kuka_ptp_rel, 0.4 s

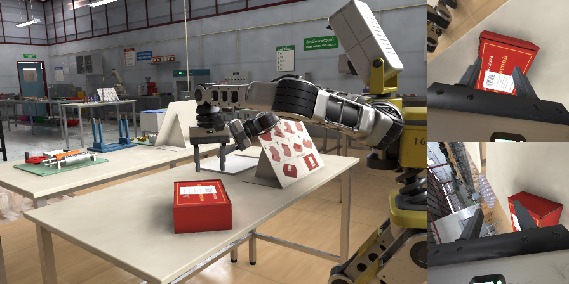R joints 104 19 -111 95 -149 36 -4, 589 66 185, 75 52 -42, -36 -22 -91, 58. L joints 120 54 -116 85 -72 90 -31, 484 334 182, 0 0 -100, 86 52 0, 60. Torso joints 340. Base. Camera 53 1213 432, 42 -89 -18, -90 -42 -3

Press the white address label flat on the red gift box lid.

END
